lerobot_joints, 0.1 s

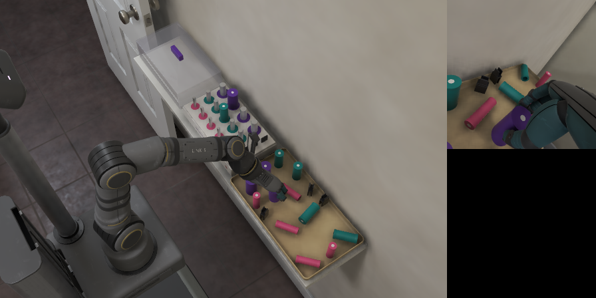R joints -11 2 -17 120 -47 40 105, 471 -121 83, 25 7 -97, 27 -96 0, 27, tips 13 19 104, 18 59 105, 3 59 105. Torso joints 478. Base. Camera 12 -651 1347, 28 48 -83, 83 -56 -4
{"j1.pos": -10.5, "j2.pos": 2.5, "j3.pos": -17.2, "j4.pos": 119.9, "j5.pos": -47.0, "j6.pos": 39.6, "j7.pos": 105.4, "grip.pos": 34, "thumb_x.pos": 13.0, "thumb_y.pos": 18.8, "thumb_z.pos": 104.2, "index_x.pos": 18.0, "index_y.pos": 58.8, "index_z.pos": 105.1, "middle_x.pos": 2.7, "middle_y.pos": 59.0, "middle_z.pos": 105.4, "t1.pos": 477.9, "forward.pos": 0.0, "left.pos": 0.0, "turn_left.pos": 0.0}

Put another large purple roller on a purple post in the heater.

{"j1.pos": -12.7, "j2.pos": -3.2, "j3.pos": -14.7, "j4.pos": 114.9, "j5.pos": -40.1, "j6.pos": 45.4, "j7.pos": 91.8, "grip.pos": 16, "thumb_x.pos": 13.1, "thumb_y.pos": 26.6, "thumb_z.pos": 102.8, "index_x.pos": 17.6, "index_y.pos": 53.8, "index_z.pos": 104.1, "middle_x.pos": 3.3, "middle_y.pos": 55.5, "middle_z.pos": 104.4, "t1.pos": 478.0, "forward.pos": 0.1, "left.pos": 0.1, "turn_left.pos": 0.0}
